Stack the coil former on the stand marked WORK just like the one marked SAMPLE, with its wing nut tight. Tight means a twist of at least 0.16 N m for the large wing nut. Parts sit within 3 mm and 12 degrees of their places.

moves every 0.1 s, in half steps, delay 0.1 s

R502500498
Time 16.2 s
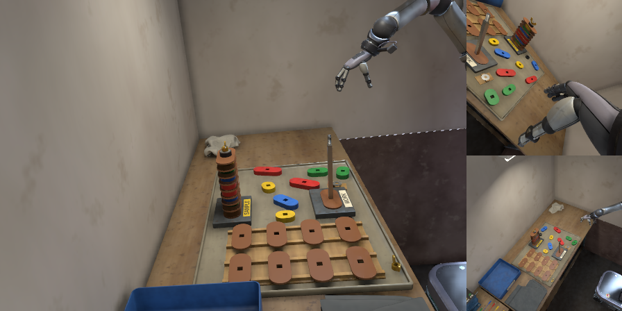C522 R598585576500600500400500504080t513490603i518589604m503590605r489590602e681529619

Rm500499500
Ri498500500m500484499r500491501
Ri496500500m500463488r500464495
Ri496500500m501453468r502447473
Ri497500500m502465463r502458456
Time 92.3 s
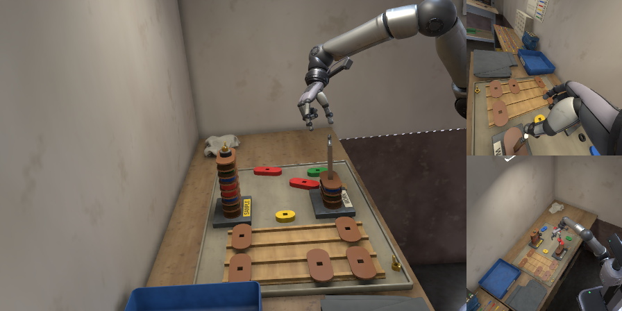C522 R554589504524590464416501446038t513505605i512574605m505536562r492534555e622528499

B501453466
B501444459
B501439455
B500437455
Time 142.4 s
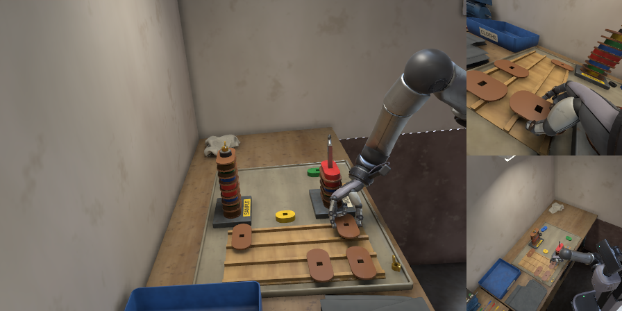C522 R562645470497585448400500506031t513509604i513570606m505537559r492534552e601550455

R494362521t500507500i500493499m500500497r500500498
R497356534e588412518
R500358546m500500498r500501498e586424522
R503360552e580436523
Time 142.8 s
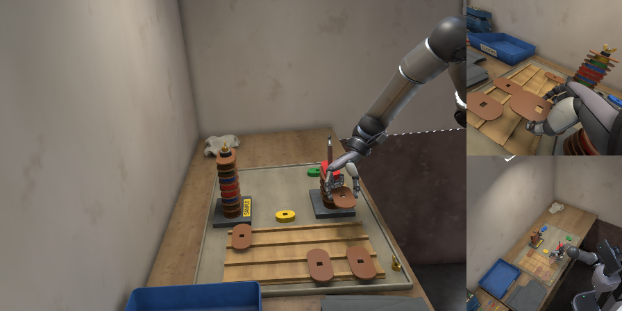C522 R561624474497585448400500506032t513509604i512569605m505537555r492534550e613536456

R503364560502498500500e573446528
R506366566e561456529
R507376578e545464536
R506390592e524470546
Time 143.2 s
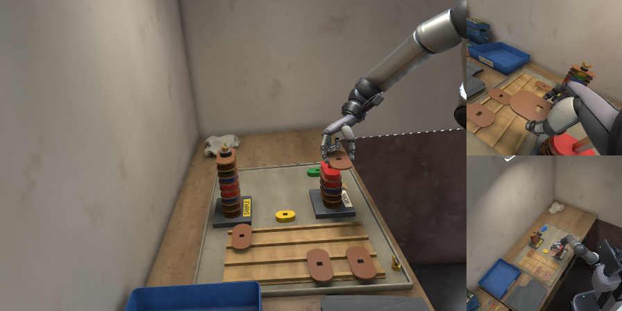C522 R561603483497586448400500505032t513509605i512569605m505537555r492535549e625526460

R504424608e487484555
R503460620e455496564
R502498608e442506565
R500522586
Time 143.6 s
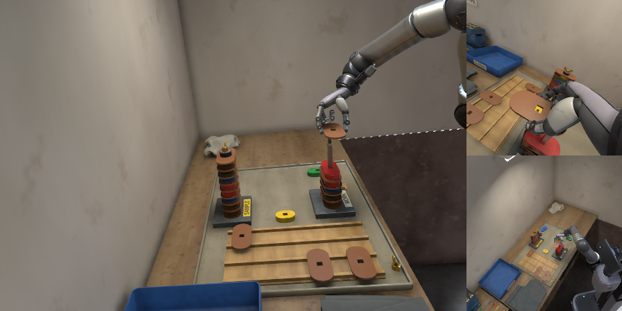C522 R561592500497586448400500505031t513509605i512569605m505537555r492535549e626523468

R501524552
hold
hold
hold
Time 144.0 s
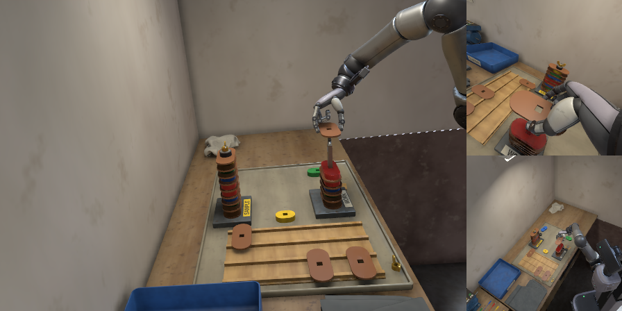C522 R561595509498586449400500505031t513509605i512569605m505537555r492535549e619524476

hold
R502506500498500498500
R502512500498498496500
R502520500
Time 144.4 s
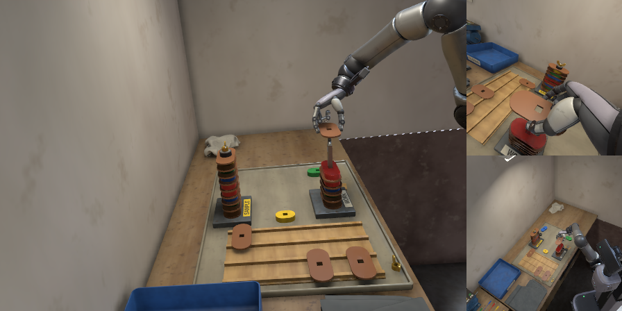C522 R561595509498586448400500505031t513509605i512569605m505537555r492535549e619524477

R502524498
R502528498
R502526498
R502520500
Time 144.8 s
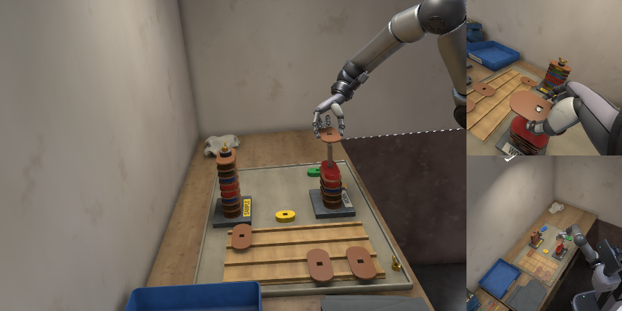C522 R561599509499585448400502504031t513509605i512569605m505537555r492535549e617525478

hold
hold
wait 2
R500504498500500502500
R500512496500500504500
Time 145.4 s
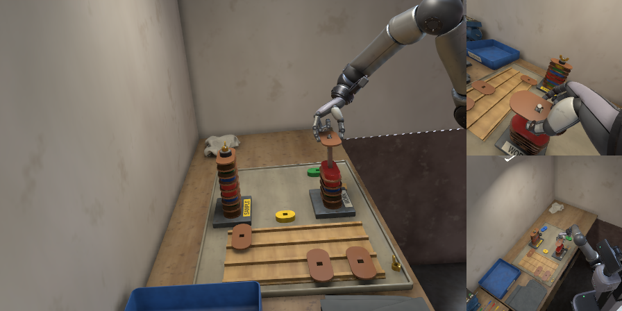C522 R561601509499585448400502504031t513509605i512569605m505537555r492535549e616525480

R500518496
R502522498
R502524498
R502526498e483510508
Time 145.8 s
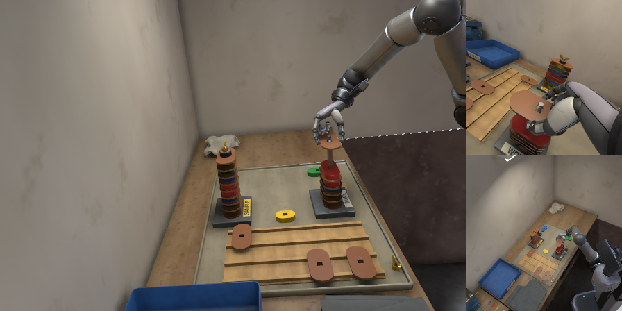C522 R561604509498585448400500504031t513509605i512569605m505537555r492535549e615525481

R502530498
R502534498
R502544500
R502554500
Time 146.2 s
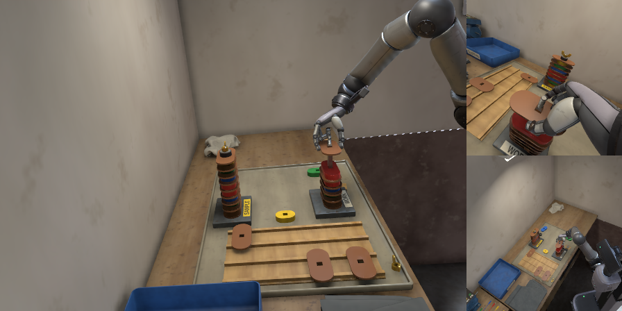C522 R561609509498585448400500504032t513509605i512569605m505537555r492535549e613527482

R502560500
R500558498
R500548498
R502536498
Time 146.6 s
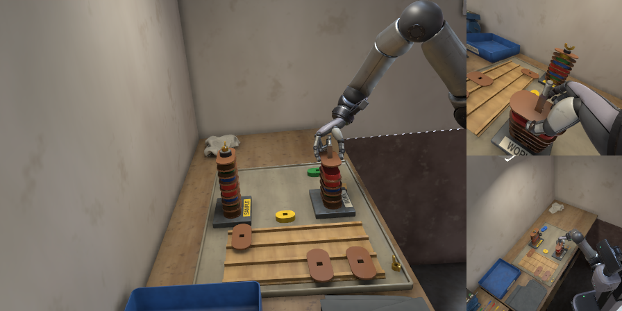C522 R561618509498585448400500504032t513509605i512569605m505537555r492535549e609529487

R502522498
hold
hold
hold
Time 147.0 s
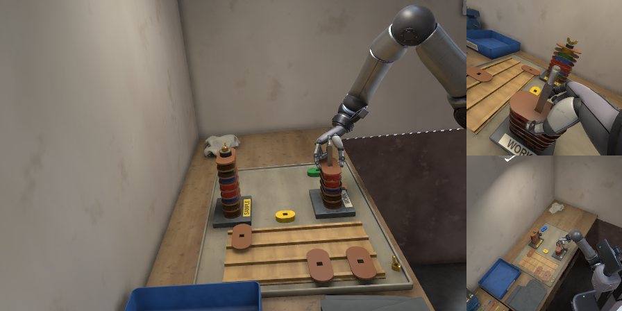C522 R561622509498585448400500504032t513509605i512569605m505537555r492535549e606531489

hold
Rt500504500i501497500
Rt500501500i500499500
R502496500t500498500i500501500
R502490500t500497500i500503500
R500472504t500496500i500504500e507494487
R501448508i500503500e518486478
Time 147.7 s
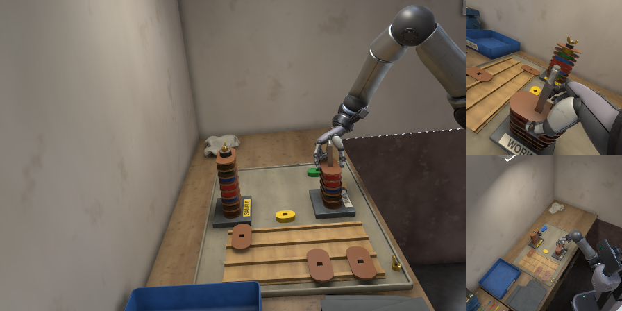C522 R561622509498585448400500504035t513507605i513571605m505537555r492535549e607531489

R501416510t500499500m500500503r500499503e533476467
R503388508m500500505r500499504e548470458
R504370500m500500505r500499505e558468451
R503368492m500500504r500500504e560470449
